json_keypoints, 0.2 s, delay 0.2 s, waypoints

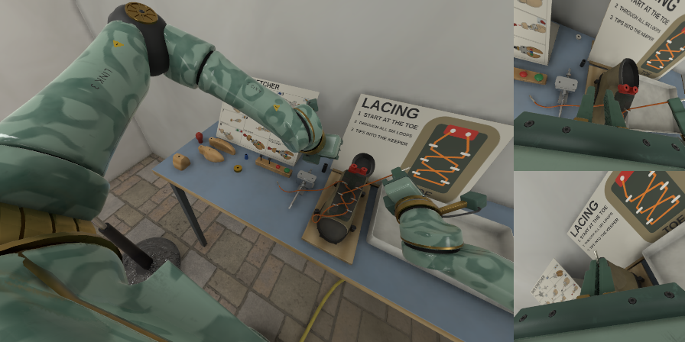R 603 -80 222, 96 23 -18, 7 -79 -61, 3. L 584 101 218, 68 -22 -70, -5 -96 26, 17. Base. Camera 135 44 573, 58 37 -72, 54 -84 0
{"right": {"points": [488.2, -107.0, 243.6, 602.1, -70.6, 228.6, 603.8, -88.9, 214.7]}, "left": {"points": [502.7, 127.8, 301.6, 583.2, 83.4, 222.4, 585.0, 119.1, 212.8]}, "base": [0.0, 0.0, 0.000]}

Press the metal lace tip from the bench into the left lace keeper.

{"right": {"points": [492.0, -121.6, 262.4, 609.9, -101.5, 248.9, 609.3, -116.7, 235.8]}, "left": {"points": [523.3, 183.9, 251.9, 582.7, 150.9, 151.4, 572.3, 184.8, 140.8]}, "base": [-0.1, 0.0, 0.000]}
